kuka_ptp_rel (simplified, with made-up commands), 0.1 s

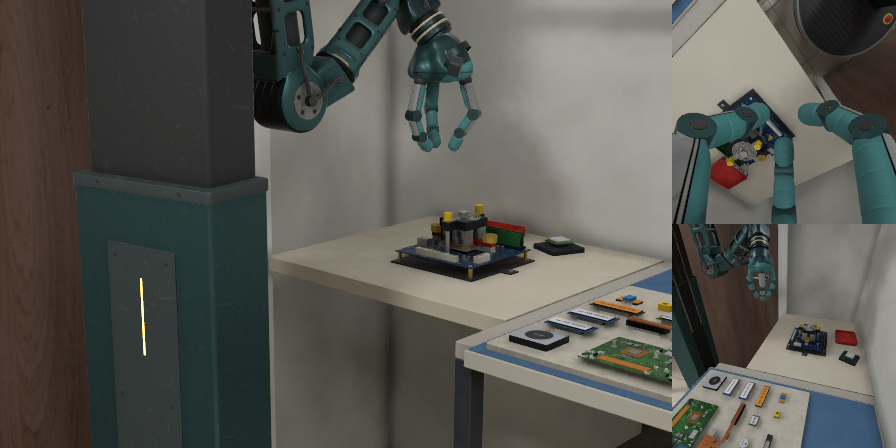R joints 12 0 133 -37 -108 -136, 343 -121 247, 0 0 -100, -24 97 0, 30, tips 0 -23 153, 20 11 153, -20 11 153. Torso joints 835. Base. Camera -1071 -933 496, 79 56 -23, 58 -82 -1

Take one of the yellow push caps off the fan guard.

PTP_REL {A1 -0.10, A2 -0.06, A3 0.01, A4 -0.03, A5 0.00, A6 0.11}
GRIP(29.4)
SET_base({forward 5.0, left -0.1, turn_left -1.58})
